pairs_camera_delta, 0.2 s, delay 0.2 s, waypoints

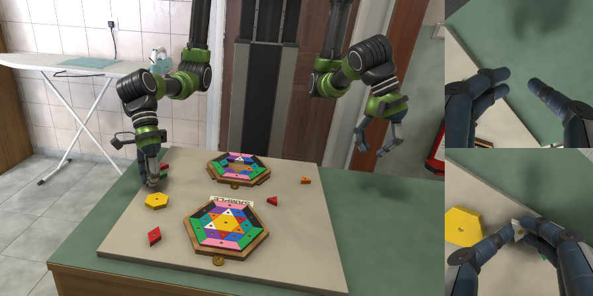R -187 81 780, -6 89 45, -48 -42 77, 7, tips 0 -14 146, 12 10 147, -12 11 147. L 387 1 773, -6 89 45, 71 35 -60, 21, tips 0 20 145, 12 -19 147, -12 -18 147. Base. Camera 1307, 5 -89 -45

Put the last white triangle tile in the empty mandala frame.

R: position x=+79 y=-38 z=+20 rotation rx=+1.0 ry=-29.2 rz=-7.0 grip=-7 thumb thumb_x=+0 thumb_y=+5 thumb_z=-2 index index_x=+0 index_y=-5 index_z=-2 middle middle_x=+0 middle_y=-4 middle_z=-1 | L: position x=+0 y=+0 z=+0 grip=+1 thumb thumb_x=+0 thumb_y=+0 thumb_z=+0 index index_x=+0 index_y=-1 index_z=+0 middle middle_x=+0 middle_y=+0 middle_z=+0 | base forward=+0 left=+0 turn_left=+0.0
